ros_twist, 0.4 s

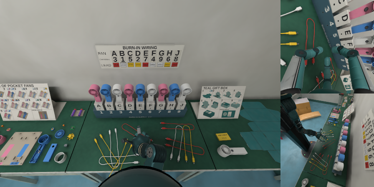R 423 2 154, 83 5 -55, 39 -77 51, 29, tips 0 -23 152, 20 11 152, -20 11 152. Base. Head 0 46. Camera 111 0 813, 70 0 -72, 0 -100 0

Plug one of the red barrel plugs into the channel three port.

twist: {linear: {x: 0.011, y: 0.011, z: -0.067}, angular: {x: -0.62, y: -0.19, z: 0.90}}
gripper: {position: 0.029}
thumb: {thumb_x: 0.000, thumb_y: 0.000, thumb_z: 0.000}
index: {index_x: 0.000, index_y: 0.000, index_z: 0.000}
middle: {middle_x: 0.000, middle_y: 0.000, middle_z: 0.000}
cmd_vel: {linear: {x: 0.000, y: 0.000}, angular: {z: 0.000}}
head: {pan: 0.00, tilt: 0.00}
